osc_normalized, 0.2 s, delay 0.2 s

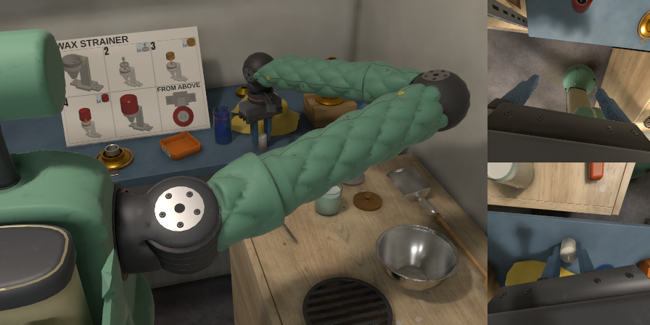R 677 -446 31, 0 0 -100, -42 91 0, 28. L 459 278 301, 0 0 -100, 0 -100 0, 110. Base. Camera -597 -292 829, 82 -7 -56, -10 -99 -4

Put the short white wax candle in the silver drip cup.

[-0.060, 0.091, 0.158, 0.002, 0.002, 0.027, 1.00, -0.001, -0.002, 0.001, 0.000, 0.000, 0.000, -1.00, 0.000, 0.000, 0.000]
